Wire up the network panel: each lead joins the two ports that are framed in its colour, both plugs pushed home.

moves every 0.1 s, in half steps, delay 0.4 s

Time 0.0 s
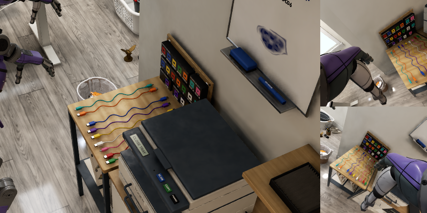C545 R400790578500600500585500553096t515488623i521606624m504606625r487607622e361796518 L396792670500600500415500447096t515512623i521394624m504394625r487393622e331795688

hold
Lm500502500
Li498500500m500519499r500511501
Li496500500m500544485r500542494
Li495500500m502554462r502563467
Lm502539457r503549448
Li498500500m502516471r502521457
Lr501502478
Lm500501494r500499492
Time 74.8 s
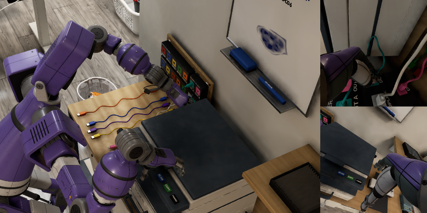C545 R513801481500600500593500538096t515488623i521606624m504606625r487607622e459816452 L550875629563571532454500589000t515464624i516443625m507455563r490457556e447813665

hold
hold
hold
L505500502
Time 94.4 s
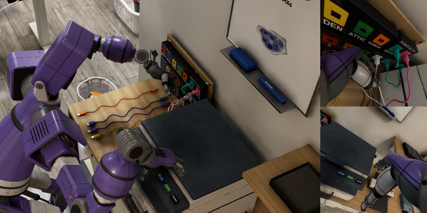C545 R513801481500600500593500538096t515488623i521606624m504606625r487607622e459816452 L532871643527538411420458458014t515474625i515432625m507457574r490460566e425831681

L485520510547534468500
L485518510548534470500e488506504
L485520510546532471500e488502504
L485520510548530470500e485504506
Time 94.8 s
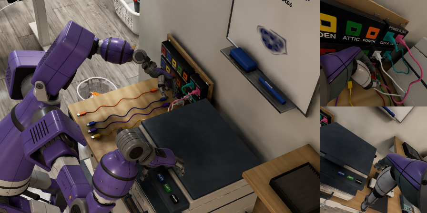C545 R513801481500600500593500538096t515488623i521606624m504606625r487607622e459816452 L527877646517560422405489471014t515474625i515432625m507457574r490460566e422835681

L485520510548530472500
L485520510549530474500
L487518509548530472500
L488520511549532474500
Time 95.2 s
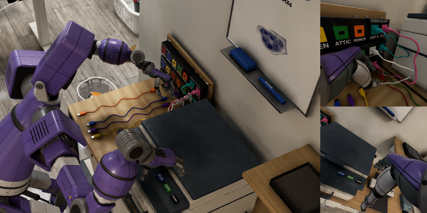C545 R513801481500600500593500538096t515488623i521606624m504606625r487607622e459816452 L524882649516580442401516495014t515474625i515432625m507457574r490460566e420837682

L488522511550532475500
L490520510550530475500
L490522512550528475500
L491524516553528476500
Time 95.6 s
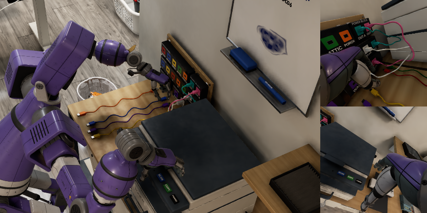C545 R513801481500600500593500538096t515488623i521606624m504606625r487607622e459816452 L521886652524592469409532525014t515474625i515432625m507457574r490460566e416839683

L490528519553530476500e488500504
L491532521552530479500
L491534521553530481500
L491540521553528481500
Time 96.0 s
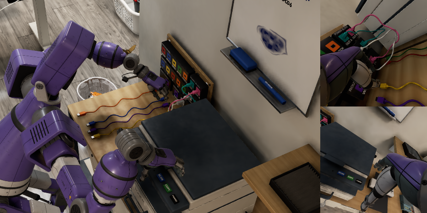C545 R513801481500600500593500538096t515488623i521606624m504606625r487607622e459816452 L520891656537593497423532556014t515474625i515432625m507457574r490460566e414840684

L495544521550526483500
L502546517536520487500
L508544511523512492500
L506528508512506496500
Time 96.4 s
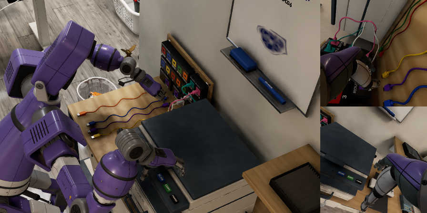C545 R513801481500600500593500538096t515488623i521606624m504606625r487607622e459816452 L519897661552582522442516580014t515474625i515432625m507457574r490460566e411841684

hold
hold
hold
L511510503
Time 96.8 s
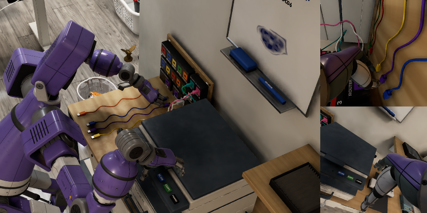C545 R513801481500600500593500538096t515488623i521606624m504606625r487607622e459816452 L519906665562571533453500588014t515474625i515432625m507457574r490460566e411845683

L520520508
L518524508
L513522507
L506520503
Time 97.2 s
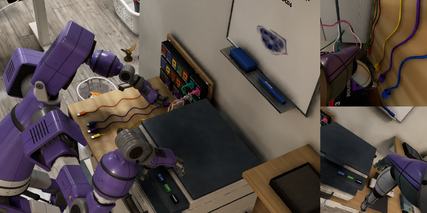C545 R513801481500600500593500538096t515488623i521606624m504606625r487607622e459816452 L520906665563571533454500589014t515474625i515432625m507457574r490460566e411845682

L504518503
L501512502
hold
hold
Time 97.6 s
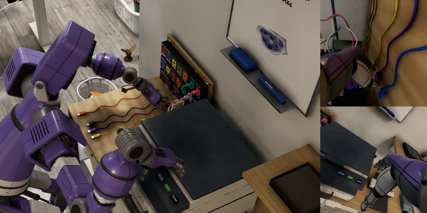C545 R513801481500600500593500538096t515488623i521606624m504606625r487607622e459816452 L523911667563571533454500589014t515474625i515432625m507457574r490460566e415849680

Lt500496500i499502500
Lt500494500i500504500
Lt500494500i500505500
Lt500494500i500505500
Lt500494500i500505500
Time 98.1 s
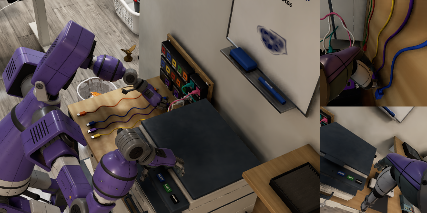C545 R513801481500600500593500538096t515488623i521606624m504606625r487607622e459816452 L523913667563571533454500589014t515474625i515432625m507457574r490460566e415851679

Lt500494500i500505500
Lt501493498i501506498
Lt502482493i503518493m500500497r500499498
Lt503472487i505527487r500500497
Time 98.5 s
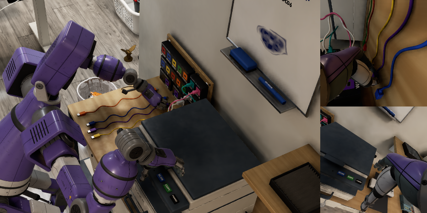C545 R513801481500600500593500538096t515488623i521606624m504606625r487607622e459816452 L523913667563571533454500589005t515467625i515437625m507457574r490460566e415851679

Lt504470486i506529486m500500497r500500497
Lt504470486i505530486m500500497r500500497
Li505530486m500500497r500500497
Lm500500497r500500497
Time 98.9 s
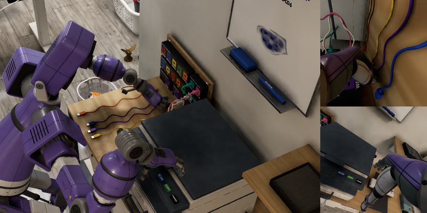C545 R513801481500600500593500538096t515488623i521606624m504606625r487607622e459816452 L523913667563571533454500589001t515465625i515439625m507457573r490459565e415851679

L500502500m500500497r500499497
hold
L500498500m500500497r500499498
L492482502
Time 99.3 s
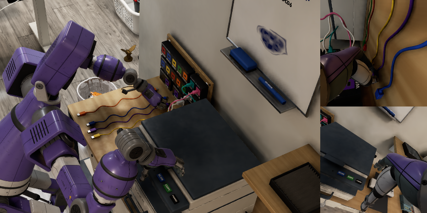C545 R513801481500600500593500538096t515488623i521606624m504606625r487607622e459816452 L523913667563571533454500589001t515464624i516439625m507457569r490459561e415851679

L483462507m500500497r500499498e482468521
L476450522e470462525
L471446538t505471486m500499499r500499499
L466442552
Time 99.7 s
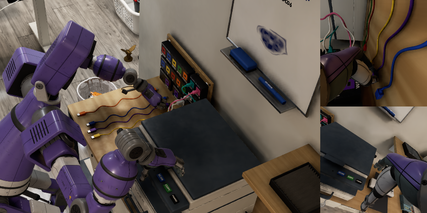C545 R513801481500600500593500538096t515488623i521606624m504606625r487607622e459816452 L523911667562571533454500589001t515464624i516439625m507456565r490458557e415850680

L467442554
L474450550
L489466542
L509488534
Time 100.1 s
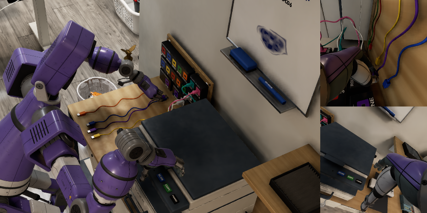C545 R513801481500600500593500538096t515488623i521606624m504606625r487607622e459816452 L518902672563571533454500589001t515464624i516439625m507456563r490457556e410844683

L521504527
L516508514
hold
hold
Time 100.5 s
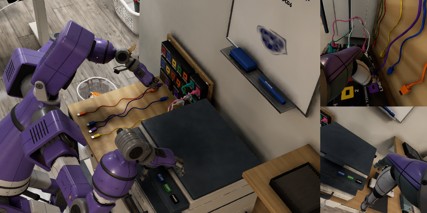C545 R513801481500600500593500538096t515488623i521606624m504606625r487607622e460816453 L514893683563571533454500589001t515464624i516439625m507456563r490457556e404841686

L500500500
L503500501
L507502505
L511502508
